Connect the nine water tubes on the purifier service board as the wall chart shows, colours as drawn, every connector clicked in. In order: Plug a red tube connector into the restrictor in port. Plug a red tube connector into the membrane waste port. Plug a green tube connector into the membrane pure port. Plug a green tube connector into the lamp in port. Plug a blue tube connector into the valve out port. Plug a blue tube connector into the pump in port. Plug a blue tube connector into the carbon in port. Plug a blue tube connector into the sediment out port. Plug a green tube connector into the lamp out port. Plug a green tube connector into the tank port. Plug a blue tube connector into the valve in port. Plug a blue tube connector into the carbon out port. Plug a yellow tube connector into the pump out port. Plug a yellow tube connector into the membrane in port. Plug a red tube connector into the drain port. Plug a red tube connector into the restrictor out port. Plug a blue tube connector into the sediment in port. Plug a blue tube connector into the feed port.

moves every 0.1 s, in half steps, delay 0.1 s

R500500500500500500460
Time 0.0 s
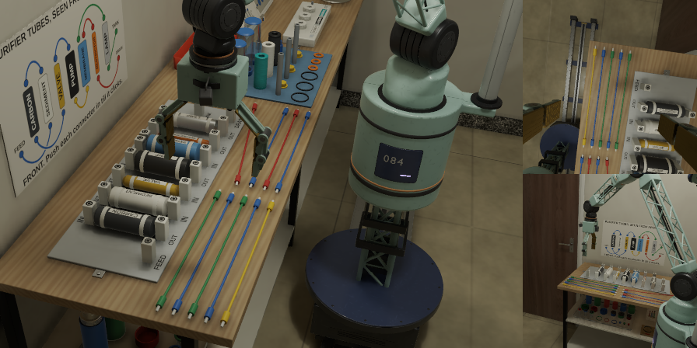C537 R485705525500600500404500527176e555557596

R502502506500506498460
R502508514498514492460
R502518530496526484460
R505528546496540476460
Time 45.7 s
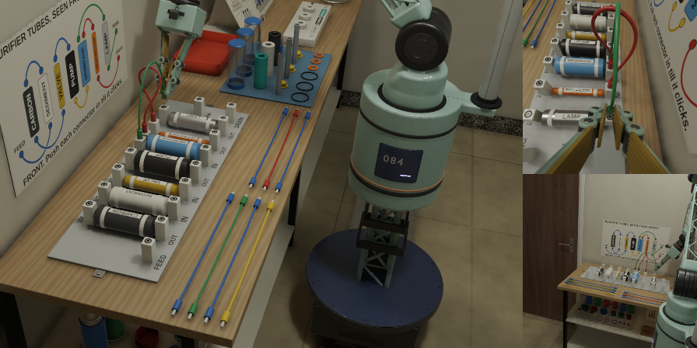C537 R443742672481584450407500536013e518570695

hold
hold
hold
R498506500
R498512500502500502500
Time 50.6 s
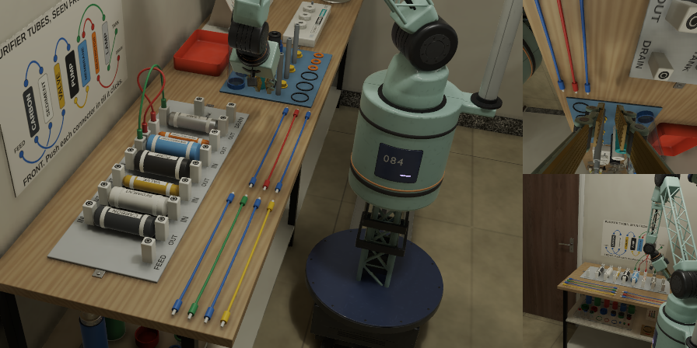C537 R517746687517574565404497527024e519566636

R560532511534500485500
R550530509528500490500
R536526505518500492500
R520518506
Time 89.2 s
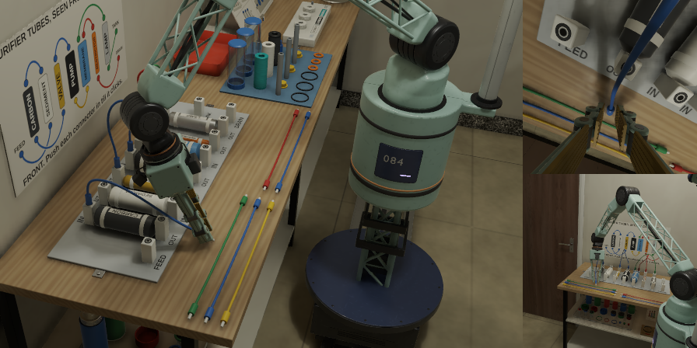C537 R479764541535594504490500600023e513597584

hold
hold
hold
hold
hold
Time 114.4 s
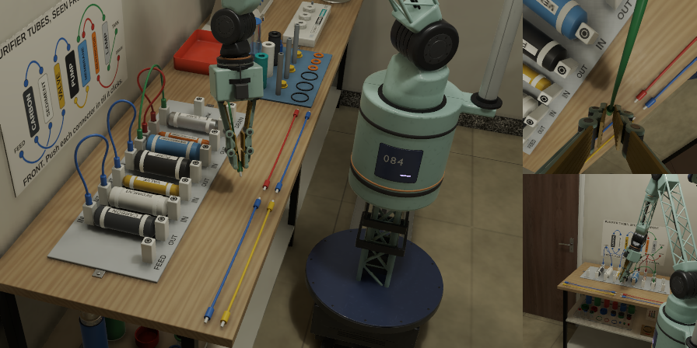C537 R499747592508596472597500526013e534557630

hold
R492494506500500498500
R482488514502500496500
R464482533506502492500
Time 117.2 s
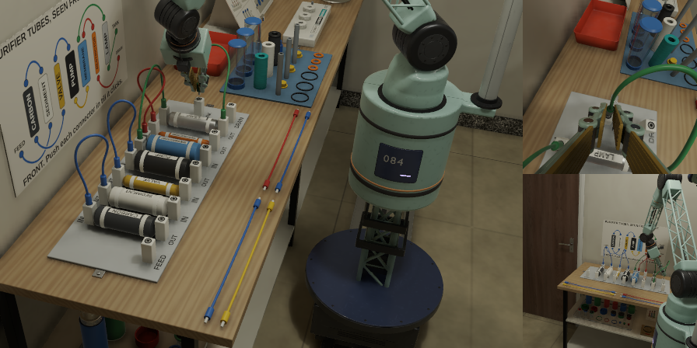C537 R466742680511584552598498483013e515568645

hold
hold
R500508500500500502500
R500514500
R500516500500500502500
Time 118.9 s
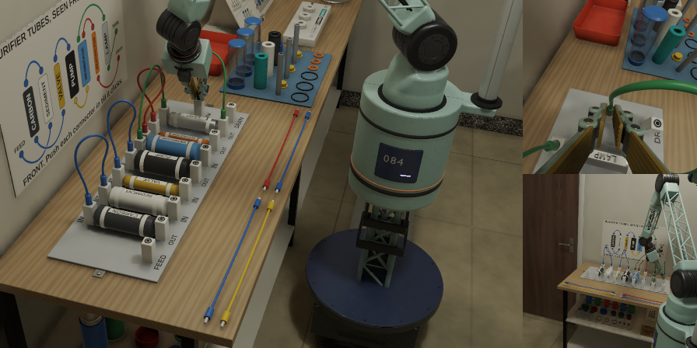C537 R466749680510584553598500483013e510573643

hold
hold
hold
R500496500500500500514
R500496500500500500510
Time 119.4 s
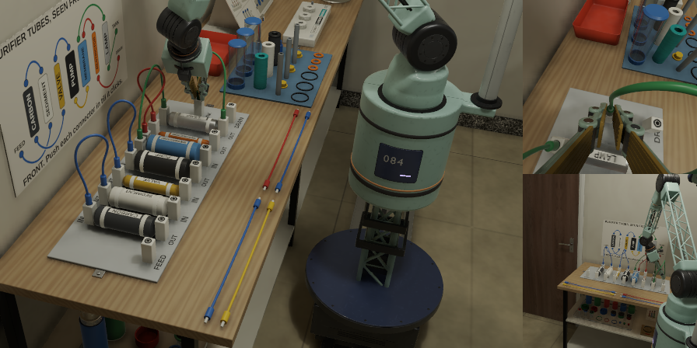C537 R466749680510585553598499483013e511572644

hold
hold
R500498494
R498492488
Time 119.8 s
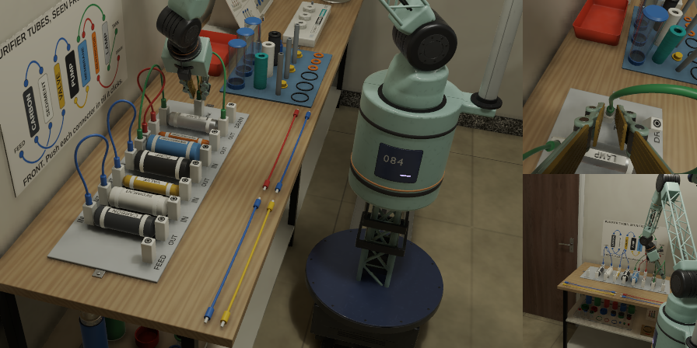C537 R466748680510585552598499483024e511572644

R496482474500496496500
R495472456498490490500
R501466440496482480500
R509470430494470468500
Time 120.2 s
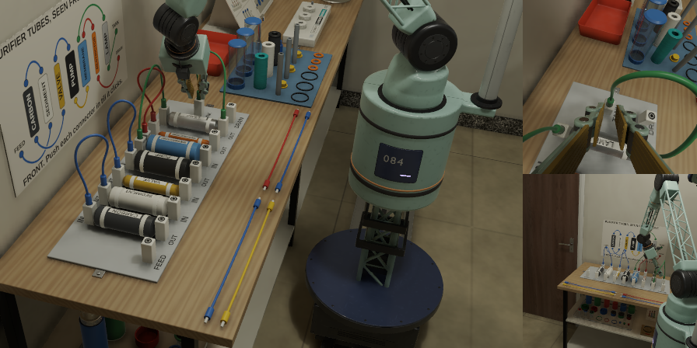C537 R465744672511585552599495488024e513570641

R517478424491460458500
R525484420489456452500
R531492420489456450500
R535498421489456450500
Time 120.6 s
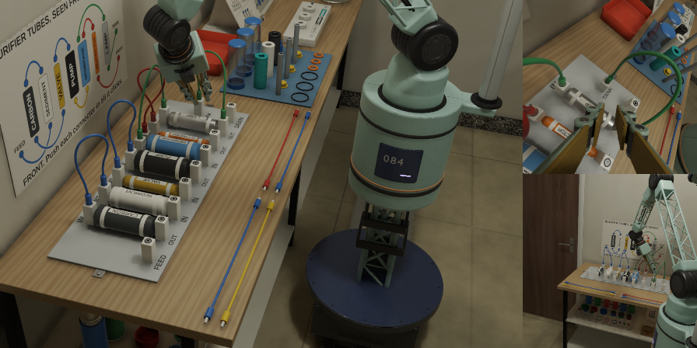C537 R470738655520583552592465520024e516570631

R535500421487456450500
R537500423487456450500
R537504423489456450500
R539506425489456450500
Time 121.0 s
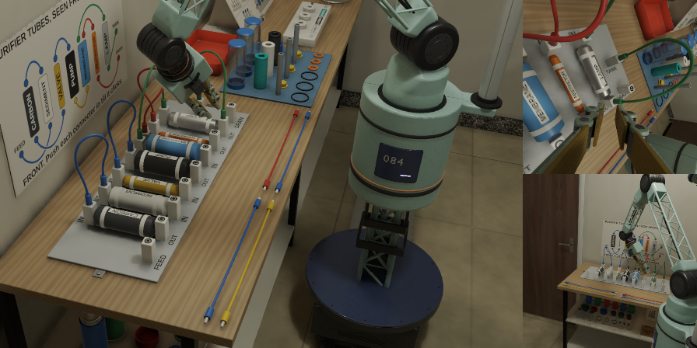C537 R478738638531578555561440551024e515575619

R539506425489456450500
R539506427489456450500
R537508425489456450500
R539510427489456450500
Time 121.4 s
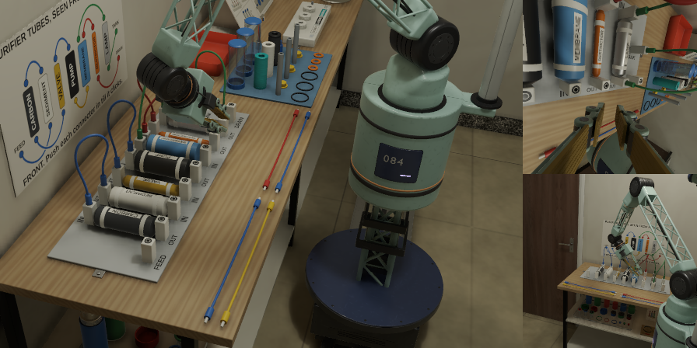C537 R486739622537570562515430570024e514582604

R537512427489456450500
R539514427489456450500
R537514427489458452500
R537514429489458452500
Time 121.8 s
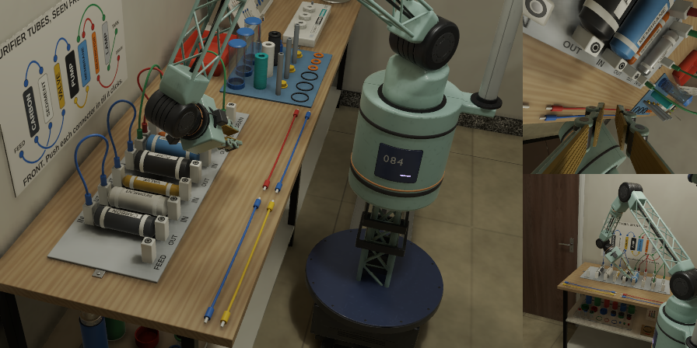C537 R493741608538562569471437572024e516591587

R535516429489456452500
R535518429489456452500
R535522429489456452500
R533524431489456454500
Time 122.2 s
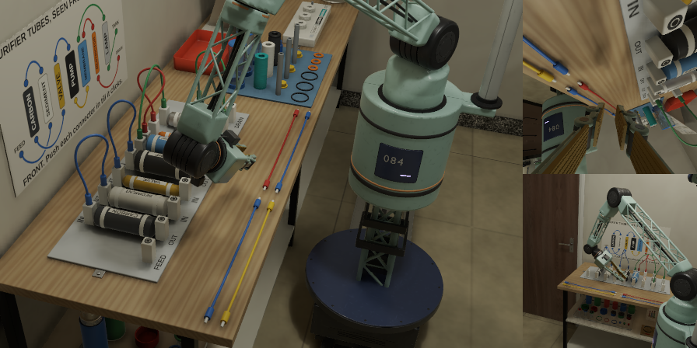C537 R502745590532553578425465555024e521600570

R533530435489460456500
R529534440489464462500
R521534454492474472500
R516526470496486484500
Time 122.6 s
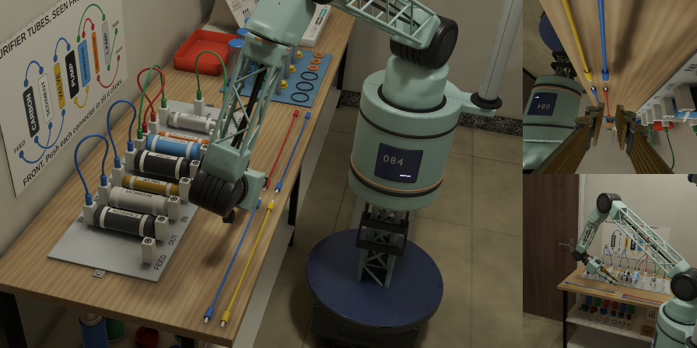C537 R509751576524550583405495531024e529609555

R506516486498494494500
hold
hold
R500500500498502500500
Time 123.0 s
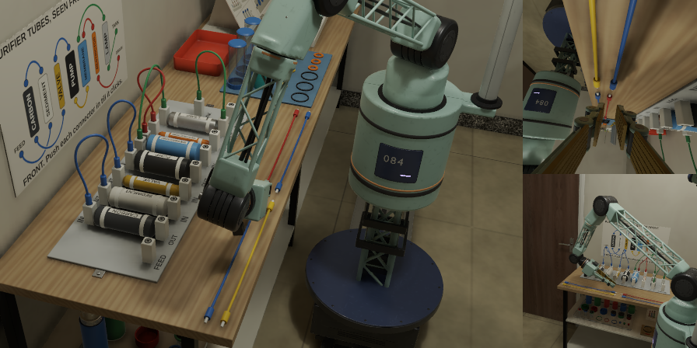C537 R510754573522549584403500526024e531613550

hold
R500508500
R500524500
R500540500
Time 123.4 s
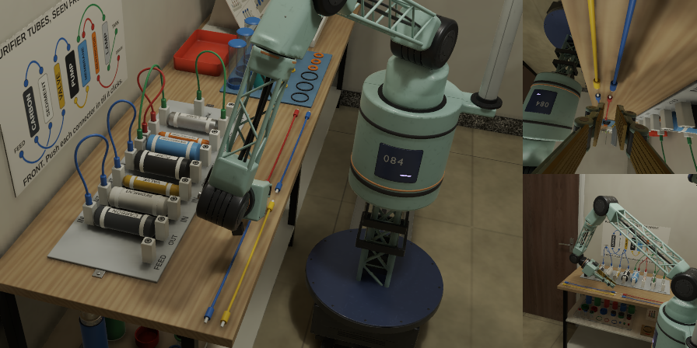C537 R510756573523550584404500526024e531613551

R500552502
R500548502
R500532500
R500516498
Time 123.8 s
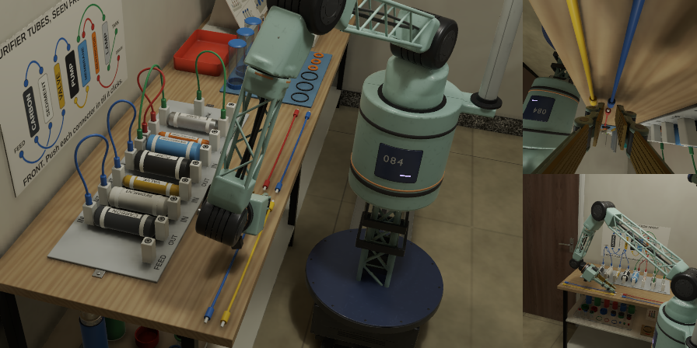C537 R510765573523549584404500527024e528621548

hold
R500502500
R500500502498500500476
hold
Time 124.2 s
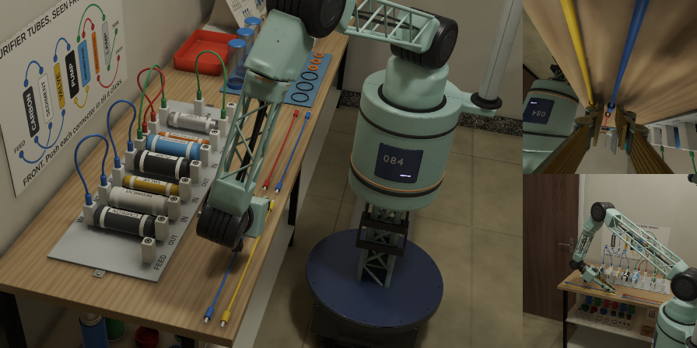C537 R510767573523549584404500526024e528622547

R500500500
hold
hold
hold
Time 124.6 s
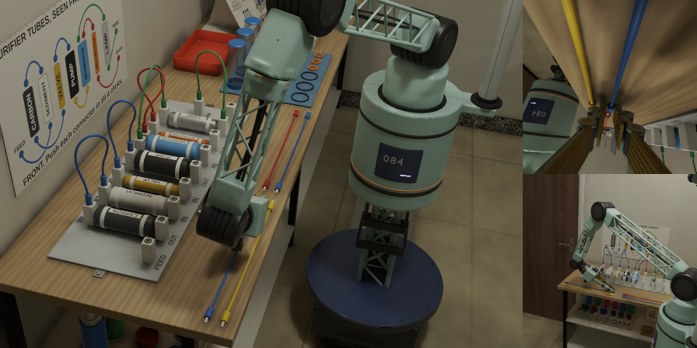C537 R510767573523550584404500526014e528622547

R500498500
R500490500
R500480500
R500464500
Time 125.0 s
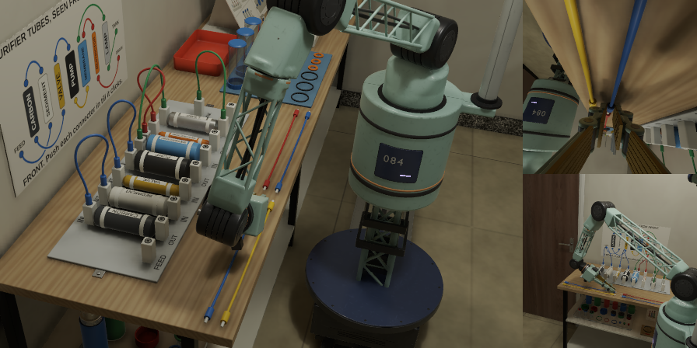C537 R510765573523550584404500526013e528621547

R500448500
R500442500
R500444500
R500458500
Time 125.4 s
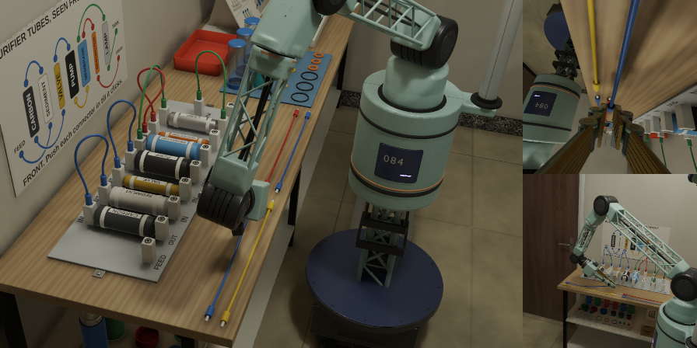C537 R510756573523551583403500526013e531612551

R500474500
R500488500
hold
hold
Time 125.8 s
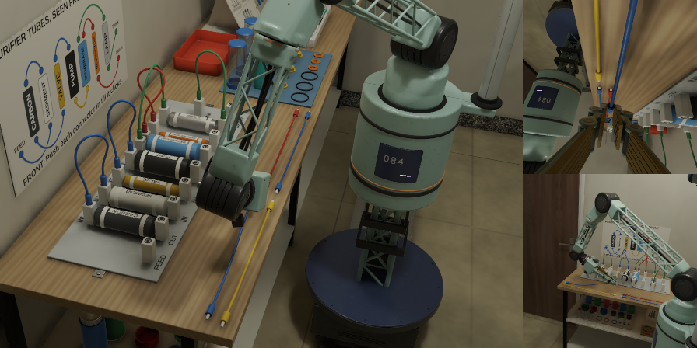C537 R511749573523550583404500527013e532608553

hold
hold
R492496502492500502500
R482490504482500504500
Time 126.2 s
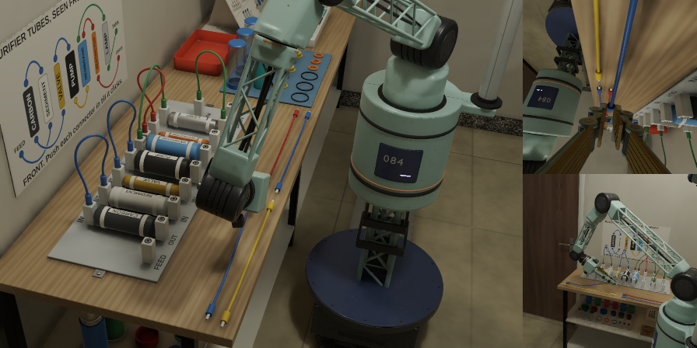C537 R510749573523550583404500526013e532608553

R468482506466498509500
R458480509454498511500
R454476511448498513500
R450478513446498513500
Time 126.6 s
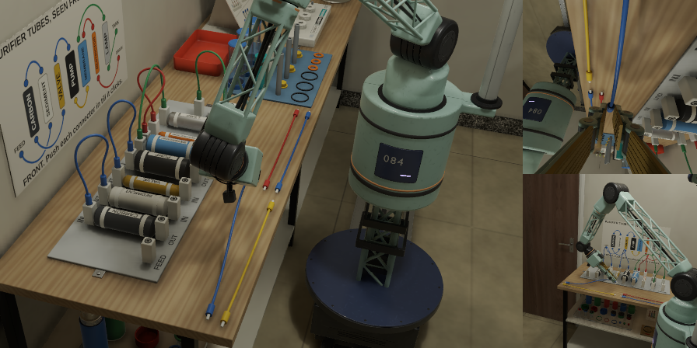C537 R503746575519570569403501525013e533594564

R450478513442496515500
R446478515438496515500
R446478515436498515500
R444482515438498515500
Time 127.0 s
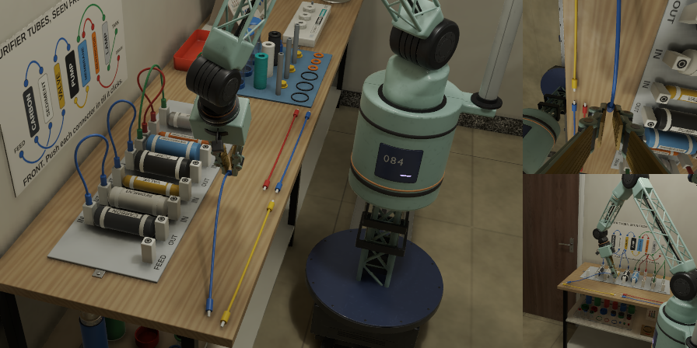C537 R492742578509593534402502522013e538571590

R450484515444498513500
R456488513454498513500
R464492513460498511500
R470496508466498509500
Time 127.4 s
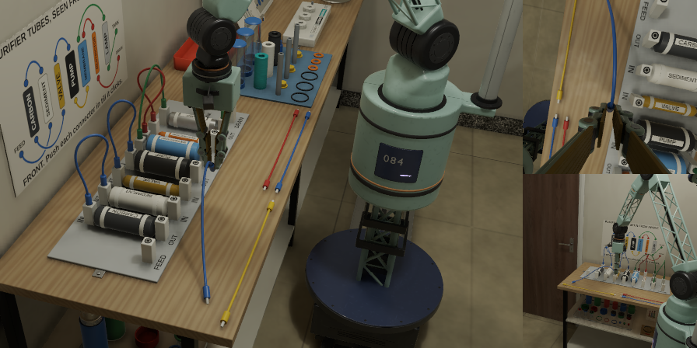C537 R481739580500600498402501520013e540558613

R474498510470498506500
R478500508474498504500
R478502506476500504500
R480504504476500504500
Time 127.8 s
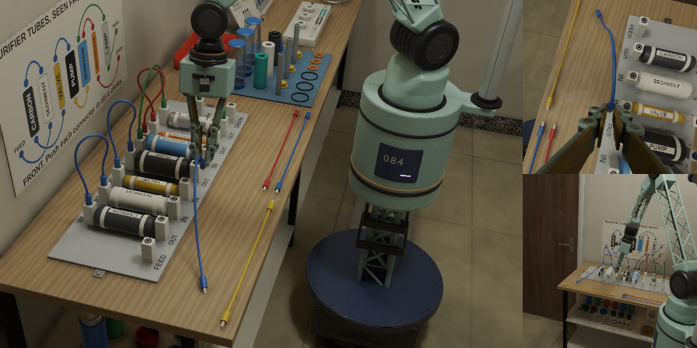C537 R476738583496597478402500518013e537556625

R478504504476498506500
R478504504476498506500
R478508504474498504500
R474512502476500504500
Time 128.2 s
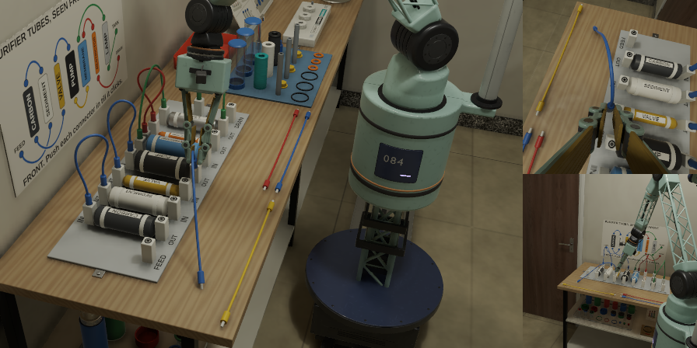C537 R471739584492592462402499517013e532557632

R474516500480500504500
R480518498
R488514498494500502500
R496506498
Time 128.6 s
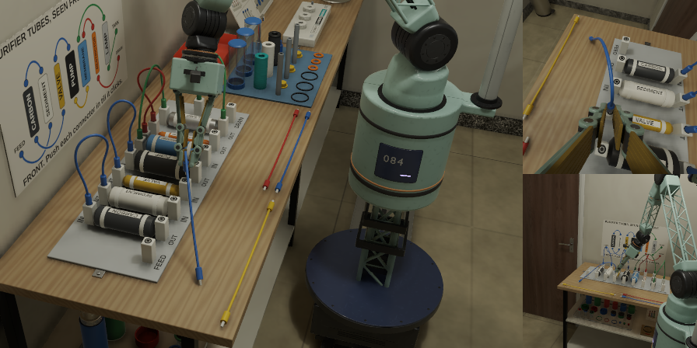C537 R466743585491587452401499517013e524562637

hold
hold
hold
hold
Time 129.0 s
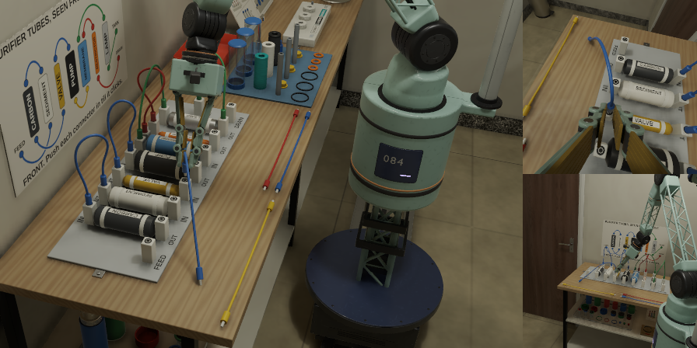C537 R466743584490587451402498517013e523563637

hold
hold
hold
hold
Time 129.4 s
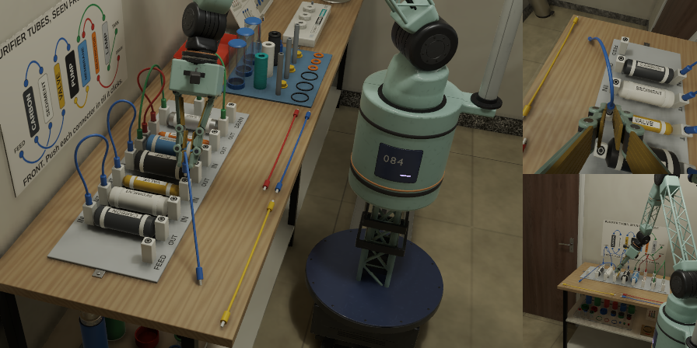C537 R466743584490587451401498517013e523563637

hold
hold
hold
hold
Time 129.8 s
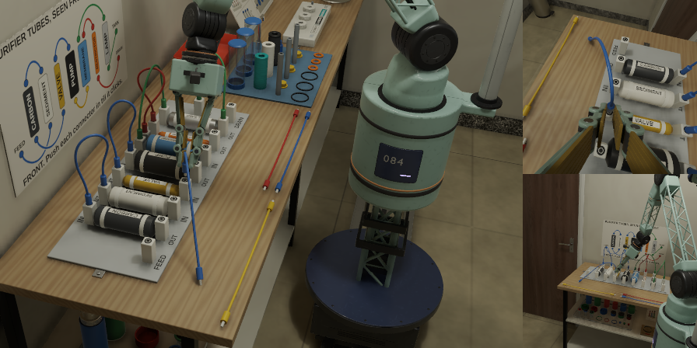C537 R466743584490587451401498517013e523563637

hold
hold
hold
hold
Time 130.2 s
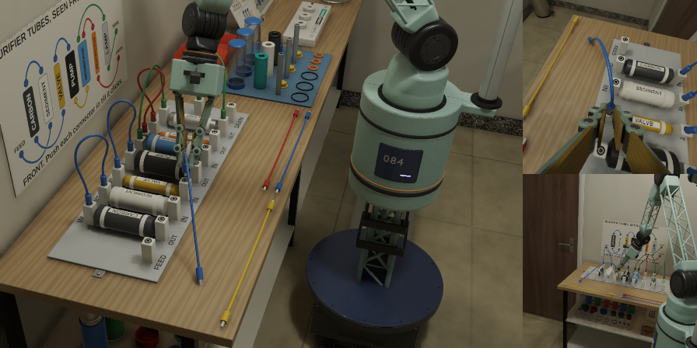C537 R466743584490587451401498517013e523563637

hold
hold
hold
R498508500
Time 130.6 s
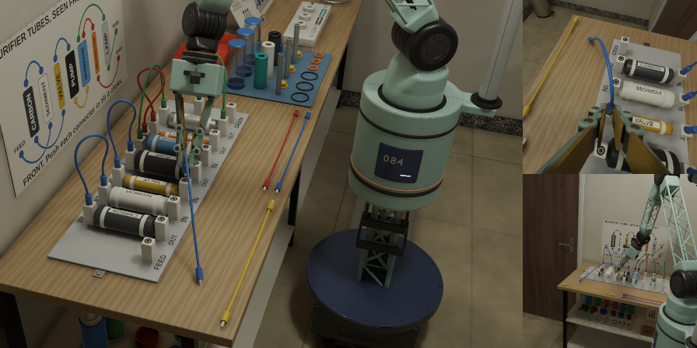C537 R466743584490587451401498517013e523563637

R498514498
R498516498498500500500
R500514500
R500516502
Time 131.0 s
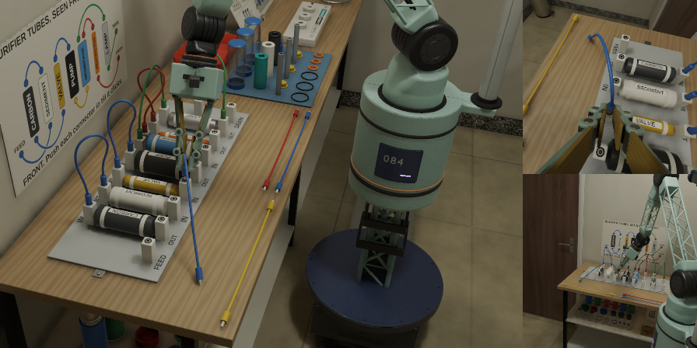C537 R466746584490587451401499517013e521565637

R500516500
R500516500
R500520498
R500522498
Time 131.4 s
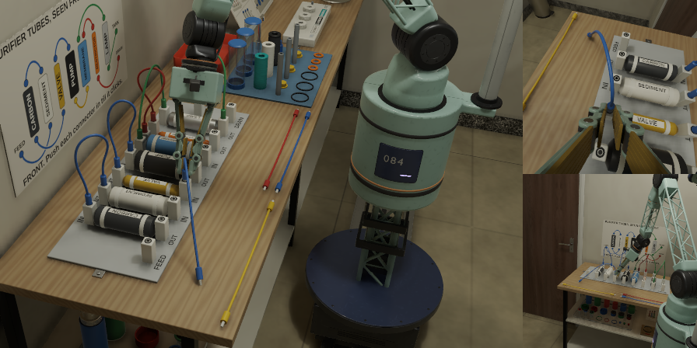C537 R466748584490586451401499517013e518567637

R500524498
hold
hold
R500506498
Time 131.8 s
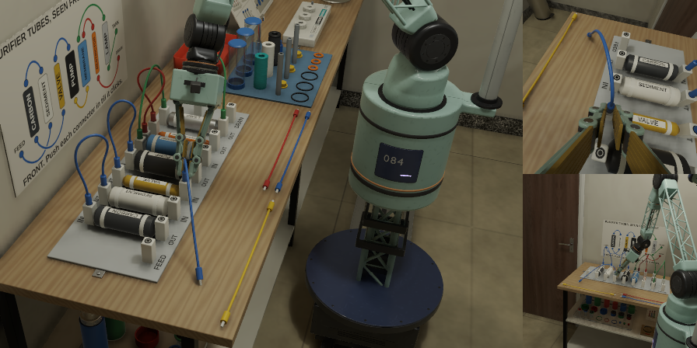C537 R466750584490585449401499517013e516568637

R500500498
R500498498
hold
hold
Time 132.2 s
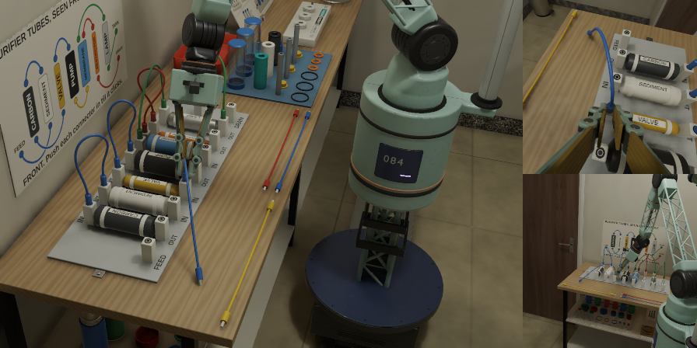C537 R466750584490587451401499517013e518567636

R500498500500500500515
R500498500500500498510
hold
hold
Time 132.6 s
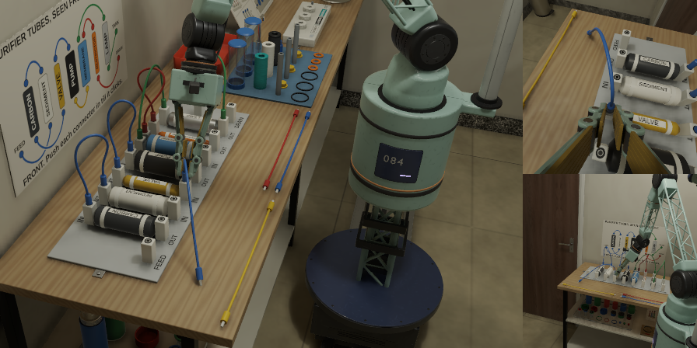C537 R466750584491587451401499517020e518567636

hold
hold
R500498504
R502492512
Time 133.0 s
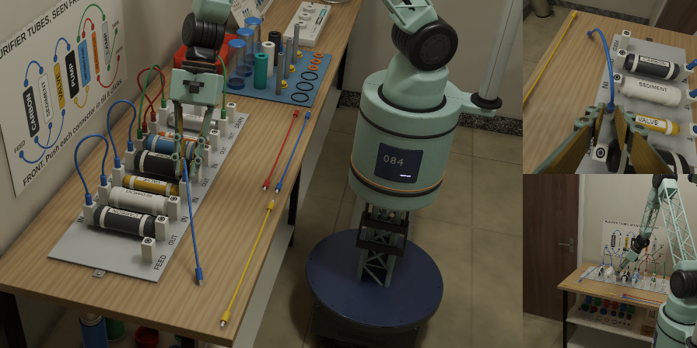C537 R466750584491587451402499517023e518567636

R508482522500502498500
R516474528500508494500
R528472524500520484500
R538476507498534474500
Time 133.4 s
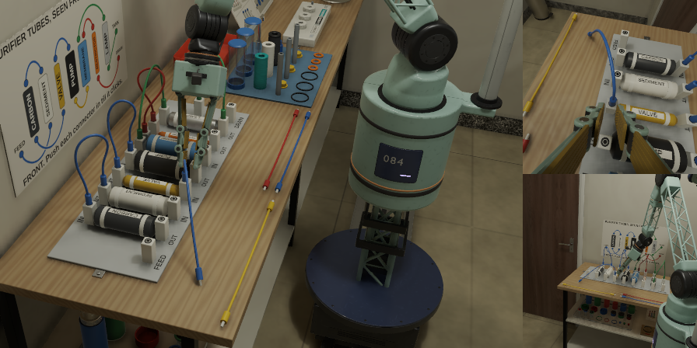C537 R468746588491587451402501520023e521564640

R544482487498542468500
R546486471499546466500
R541490459501546466500
R535492451501544466500
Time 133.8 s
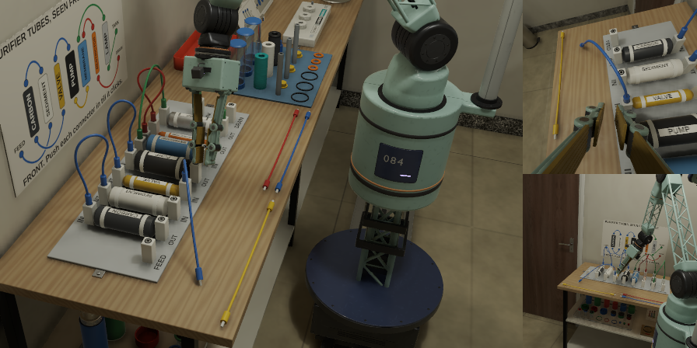C537 R478741586495588452418524552023e527559639

R527494448502544468500
R521494448502542470500
R515494448502542470500
R513494448502542472500
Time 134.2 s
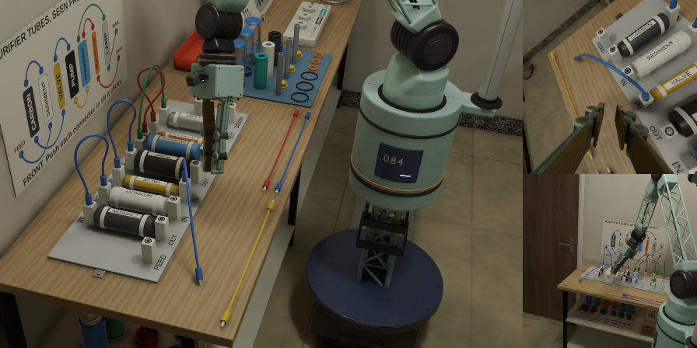C537 R483740574500589455447538576023e532558631

R509496448504542474500
R507496448504542474500
R505496448504542476500
R501496448504542478500
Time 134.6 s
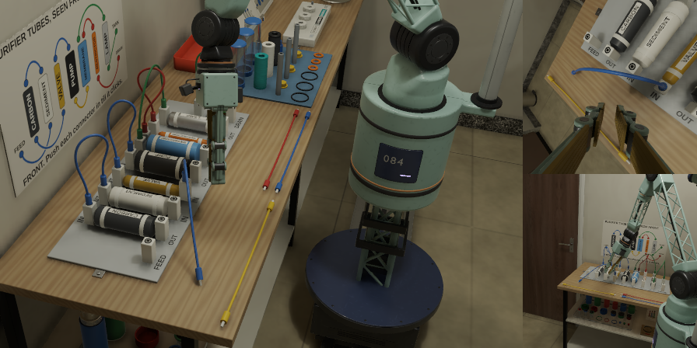C537 R485739563504591458483542589023e534559623

R499498450506542480500
R497498450506542480500
R499498448504542480500
R495500448506542480500
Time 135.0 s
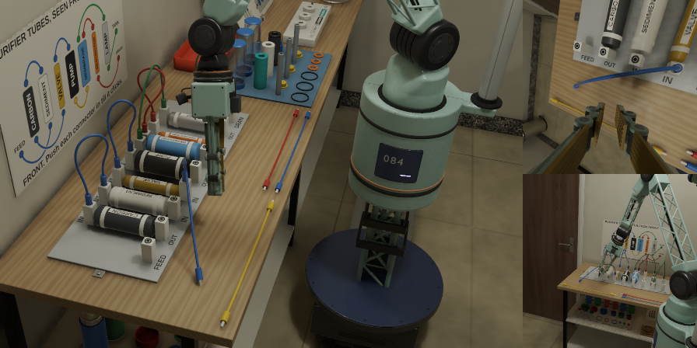C537 R486738552506592461519537591023e535560615

R493502448506542482500
R493500448506544482500
R491500448506546482500
R489502448506546484500
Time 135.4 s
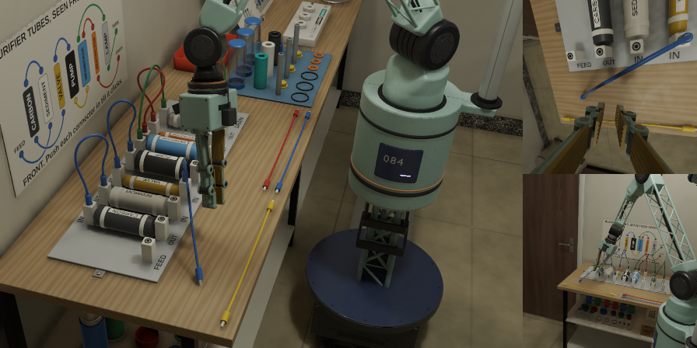C537 R484739540507593465552526581023e536563607

R489506446508546484500
R487506446508548486500
R485508446506550486500
R485510448506550486500
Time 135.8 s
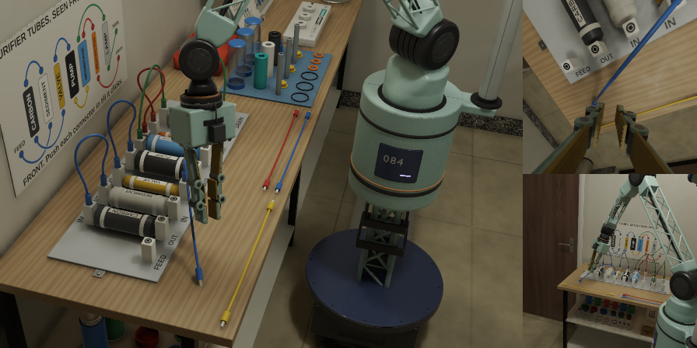C537 R482740529507595469580513558023e535567599

R485516448506548488500
R485522450506548490500
R487524460504538492500
R490520472502524496500
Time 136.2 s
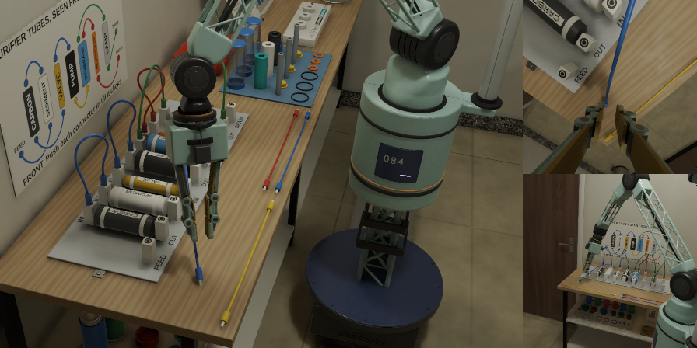C537 R479744518506596473597501526023e534573591

R496512484500514500500
hold
R500500500
hold
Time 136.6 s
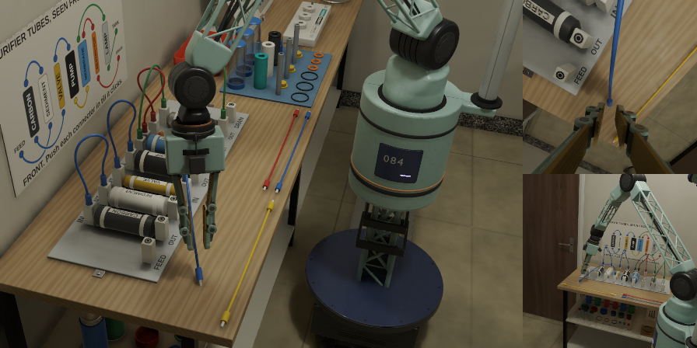C537 R478746515505596473598500518023e533576587

hold
R502512496500498500500
R502528492500496500500
R500546486500494500500
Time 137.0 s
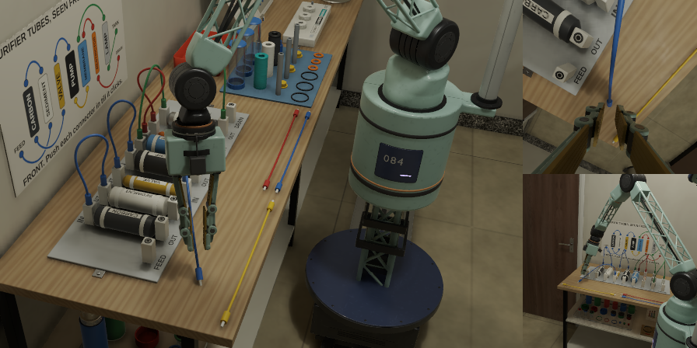C537 R478748515505596473598500519023e532576587

R502554482502492500500
R502556482502492500500
R502550486500494500500
R500532492498498502500
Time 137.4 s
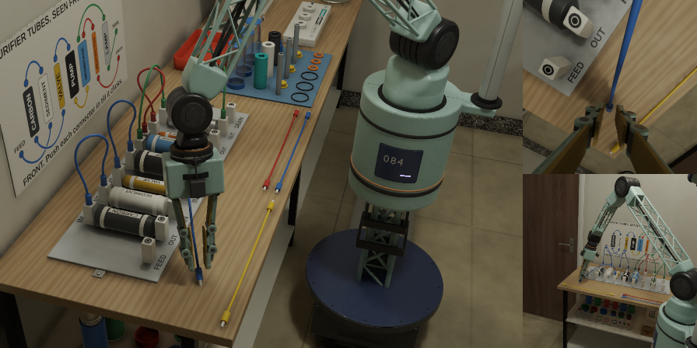C537 R478759511507596475597499524023e528584581

R502518496
R502506498
hold
hold
